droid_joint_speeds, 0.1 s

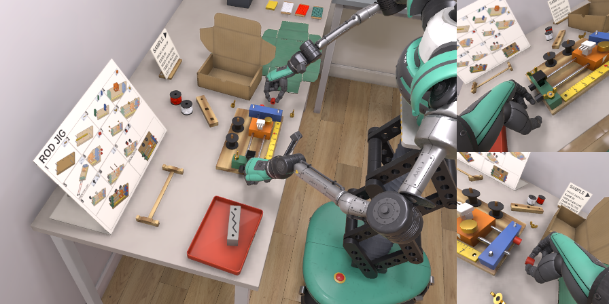R joints 34 59 -67 101 31 -35 64, 459 -208 41, -1 25 -97, 100 0 -1, 4, tips 15 34 124, 16 61 125, 7 45 62, -10 42 56, -22 42 51. L joints 27 56 -60 104 36 -36 49, 438 173 45, -5 -25 -97, -98 17 1, 16, tips 15 -25 124, 15 -69 125, 7 -44 75, -10 -40 66, -21 -39 59. Torso joints 378. Base. Camera 336 1060 1157, 15 -65 -75, -97 -23 1

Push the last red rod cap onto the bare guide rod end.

[-0.21, -0.17, 0.15, 0.17, -0.50, -0.27, 0.49, 1.00, 0.000, 0.000, 0.000, 0.000, 0.000, 0.000, 0.000, 0.000, 0.000, 0.000, 0.000, 0.000, 0.000, 0.000, 0.000, 0.00, 0.00, 0.00, 0.00, -0.01, -0.01, 0.00, 0.83, 0.000, 0.000, 0.000, 0.000, 0.000, 0.000, 0.000, 0.000, 0.000, 0.000, 0.000, 0.000, 0.000, 0.000, 0.000, 0.000, 0.000, 0.000, 0.00]
